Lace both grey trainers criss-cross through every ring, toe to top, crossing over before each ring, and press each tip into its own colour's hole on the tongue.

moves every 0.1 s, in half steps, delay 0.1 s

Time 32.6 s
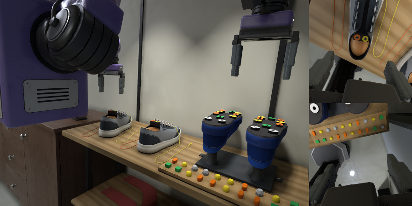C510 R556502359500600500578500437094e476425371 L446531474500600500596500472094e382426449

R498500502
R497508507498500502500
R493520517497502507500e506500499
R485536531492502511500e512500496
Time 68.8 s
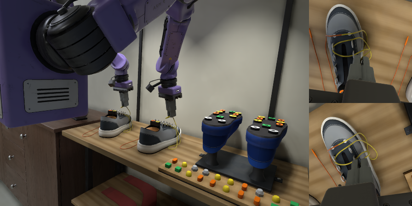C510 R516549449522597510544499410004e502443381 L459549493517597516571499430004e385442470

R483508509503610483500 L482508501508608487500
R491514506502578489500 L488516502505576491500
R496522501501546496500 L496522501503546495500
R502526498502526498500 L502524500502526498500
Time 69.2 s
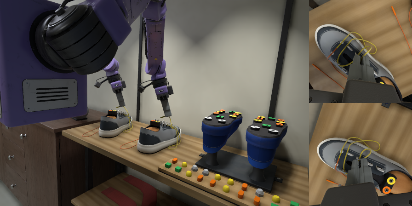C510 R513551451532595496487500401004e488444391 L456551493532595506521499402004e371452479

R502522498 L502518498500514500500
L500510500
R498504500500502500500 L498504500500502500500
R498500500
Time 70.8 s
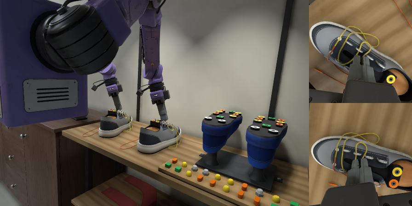C510 R509555452528596494477500403004e488446393 L452555493528596503511500401004e369454480

R489512496511536531500 L491510491499536535500
R489510496513546532500e555510475 L491510493502548536500
R489508496513552530500 L491508493503552532500
R491504497510540523500 L495506495501540522500
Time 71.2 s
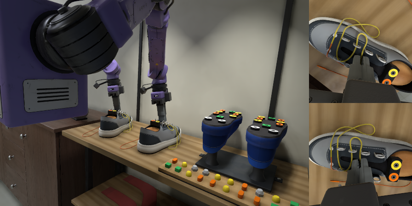C510 R508557451512599495458501409004e496448390 L450557492511599499491500400004e376456481

R496502499506524513510 L497502496502524512510
R498500500503508504509 L498500498501508506509
L498500500500502502500
R500500500500500500500
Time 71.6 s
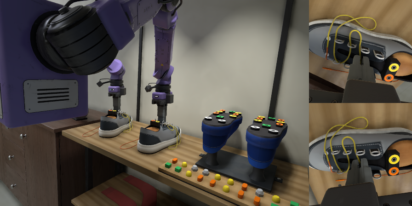C510 R507558451504600498446500416004e498448389 L450557491503600499477500403004e378456481

hold
hold
hold
hold
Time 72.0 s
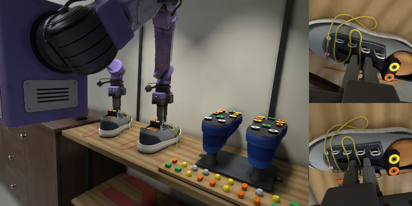C510 R507558451503600498446500416013e498448389 L450558491503600499478500403013e378456481

R498496500 L500498500
R500486500502504502500 L500486500500504502500
R502474500503506504500 L502474502501506504500
R502468502505508505500 L502466502503508506500e497490496
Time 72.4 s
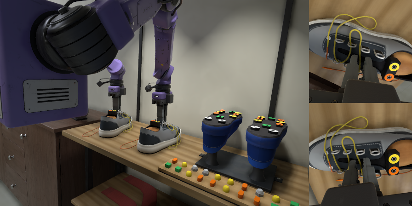C510 R507557451503600498445500416013e498447388 L450557491503600499477500403013e378456481

R500468502503508506500 L498468500503508506500
R484478513503506504500 L480478501
R468488525 L458490503500504502500
R457498533 L444498503
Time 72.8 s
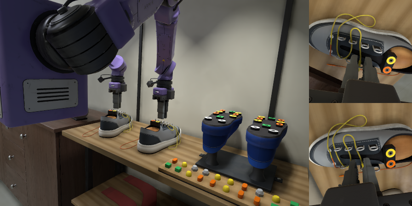C510 R506552452500600500442500418013e498445387 L449552491500600500473500404013e376454480

R455500533 L442502503
R465502524e488510516 L458502503
Re497506507
hold
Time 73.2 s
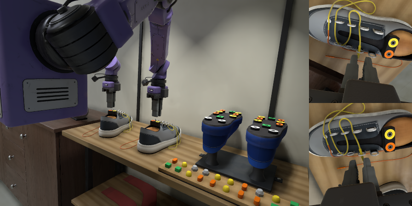C510 R499552457501600500442500419013e495447390 L440552492500600500473500404013e369453480

hold
hold
hold
hold
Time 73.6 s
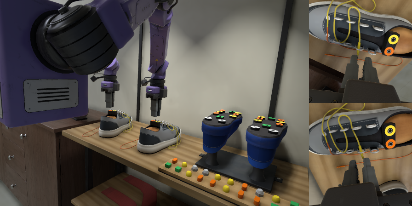C510 R499552457500600500442500419013e495447390 L440552492500600500473500404013e369453480

hold
hold
hold
hold
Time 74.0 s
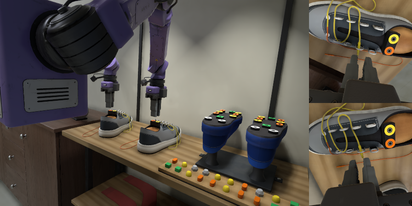C510 R499552457500600500442500419013e495447390 L440552492500600500473500404013e369453480

hold
hold
hold
R497510496 L501508504
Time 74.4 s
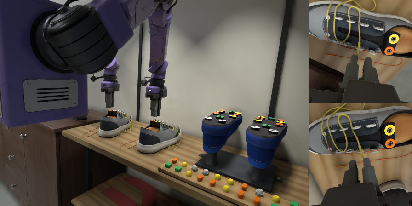C510 R499552457500600500442500419013e495447390 L440552492500600500473500404013e369453480

R497518494 L501518508
R497528492 L504528510
R499530494 L505530507
R501528496 L505528503
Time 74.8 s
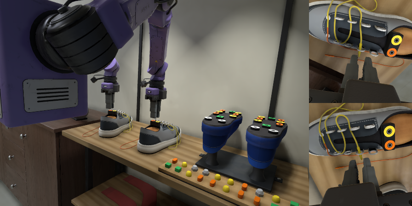C510 R499555456500600500442500419013e495448391 L440555493500600500473500404013e371455481

R502524498 L502522502
R502516498 L502514500
R500508500500500500487 L500508500500500500487
R500502500
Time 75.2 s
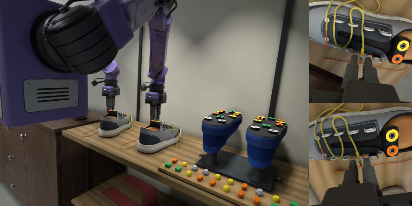C510 R499559456500600500442500419010e495449392 L441559493500600500473500404010e372456482

L500500500
hold
R498500500 L498500500
R491498506 L490500504
R480498513 L479498507
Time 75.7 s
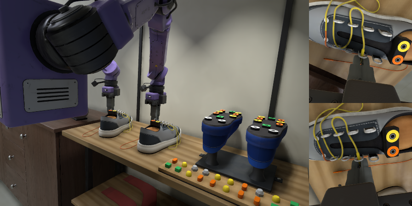C510 R499559456500600500442500419004e495450392 L440559493500600500472500404004e372456482

R468492525 L461494512e458502503
R455482535502500502500 L446482519
R449446551505500505500 L434446529501500506500
R445406561508500511500e487484494 L427406540504500512500
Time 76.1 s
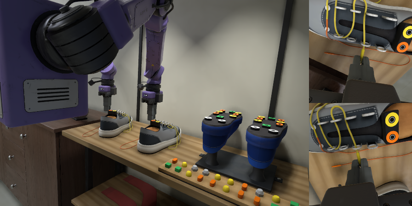C510 R493556461500600501442500419004e492450394 L433556496500600500473500404004e364456481

R448370569510500515500e494476485 L428372546505500517500
R454360566511500517500e499478482 L432360545505500521500
R464380556513500516500 L445380539505500521500
R473422545511500517500 L458422531505500521500
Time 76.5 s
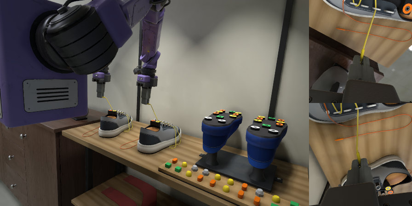C510 R485536471492599506442501419004e491446392 L422536503491600503473500404004e355448476

R484504527510500515500 L477504520505500517500
R496582513 L490580512504500514500e540522522
R503642504505500507500 L501640504504500510500e553546538
R506668501 L506664501501500506500e560562545
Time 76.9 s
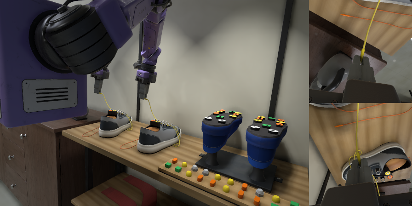C510 R483542474485598511442500419004e493451394 L419542505482598505473500404004e360449477

R506674497503500504500 L506672499e566572544
R505670495 L506668497502500502500e565576540
R505646493502500502500 L505646495
R505618493 L507618495
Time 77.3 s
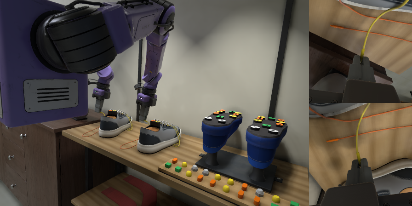C510 R484569474483598511442499419004e496465401 L420569505480598505473500404004e370461484

R505582495 L508580497
R505552495 L506552497
R503526495 L504526497
R502510498502502500512 L502512498500500500512
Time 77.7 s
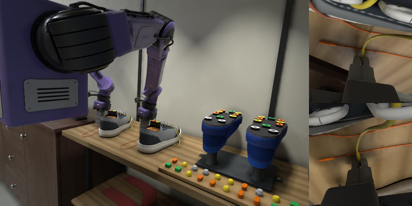C510 R485580474483598512442500419004e496472403 L421580505480598506473500404004e375466486

hold
hold
R500500500500500500500
R500500498
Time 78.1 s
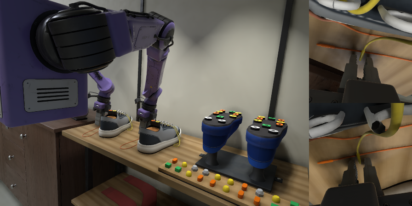C510 R485580474483598513441501419016e496472403 L421580505480598506473500404016e376467486

R505498495498500498500 L506498499500500498500
R511496490497500496500 L514496496497500494500
R524498484492500489500 L527496492496500486500
R531500477487500480500e481490507 L539498488492500477500
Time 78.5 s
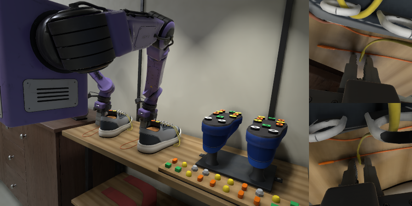C510 R487580472485598511441500419016e496471403 L423580505482598505473500404016e375467486

R536502474482500475500e470492513 L543502487491500471500
R533502477481500473500 L541504488491500469500
R524502482485500480500 L529502491494500477500
R513500490
